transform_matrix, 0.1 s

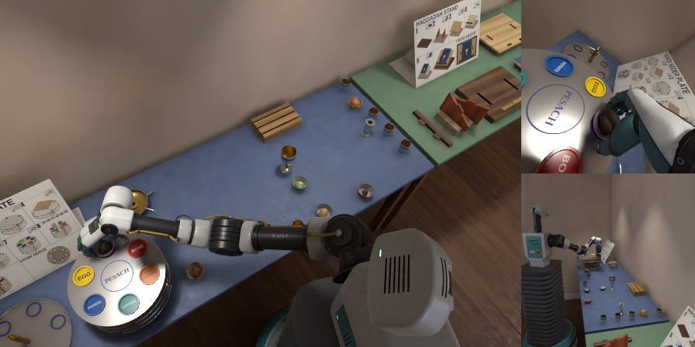R 671 -406 159, 0 0 -100, 98 22 0, 66, tips 15 6 124, 22 88 126, 4 87 126, -13 88 121, -27 88 110. Base. Camera 305 93 1268, -12 -51 -85, -98 20 2
matrix: -0.216 0.976 0.002 0.671 0.976 0.216 0.001 -0.406 0.001 0.002 -1.000 0.159; gripper: 0.066; thumb: 0.015 0.006 0.124; index: 0.022 0.088 0.126; middle: 0.004 0.087 0.126; ring: -0.013 0.088 0.121; little: -0.027 0.088 0.110
base: 0.000 0.000 0.000

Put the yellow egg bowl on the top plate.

matrix: -0.216 0.976 0.002 0.671 0.976 0.216 0.001 -0.406 0.001 0.002 -1.000 0.163; thumb: 0.015 0.007 0.124; ring: -0.013 0.089 0.122; little: -0.027 0.089 0.110
